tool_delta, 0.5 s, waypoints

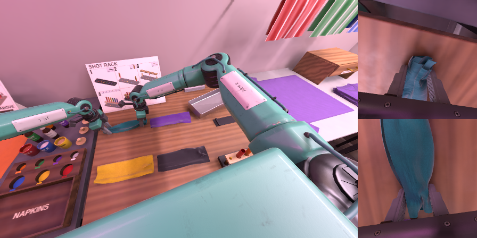R -232 581 454, -17 98 -7, -31 2 95, 37. L -408 581 398, 17 98 6, -32 -1 95, 35. Base. Camera 1416, 0 77 64, 100 0 0

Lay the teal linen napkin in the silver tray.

R500499500500500500494 L500500500500500500494 B500500500
